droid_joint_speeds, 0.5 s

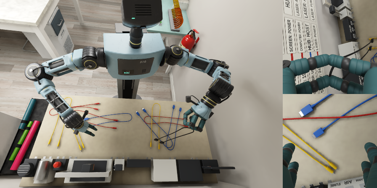R joints 7 78 -25 123 70 -82 -27, 362 -340 101, 0 0 -100, 43 90 0, 112, tips 19 -66 131, 19 66 131, -19 66 131, -19 -66 131. L joints 79 69 -51 118 99 -69 20, 497 176 428, 51 -55 -67, -65 27 -71, 0, tips 19 3 110, 19 -6 111, -19 -5 109, -19 5 109. Torso joints 797. Base. Camera 580 -119 984, -43 19 -88, 17 98 13

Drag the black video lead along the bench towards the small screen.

[0.00, 0.00, 0.00, 0.00, 0.00, 0.00, 0.00, 0.00, 0.000, 0.000, 0.000, 0.000, 0.000, 0.000, 0.000, 0.000, 0.000, 0.000, 0.000, 0.000, 0.00, 0.00, 0.00, 0.00, 0.00, 0.00, 0.00, 1.00, 0.000, 0.000, 0.000, 0.000, 0.000, 0.000, 0.000, 0.000, 0.000, 0.000, 0.000, 0.000, 0.000, 0.006, 0.015, 0.051]
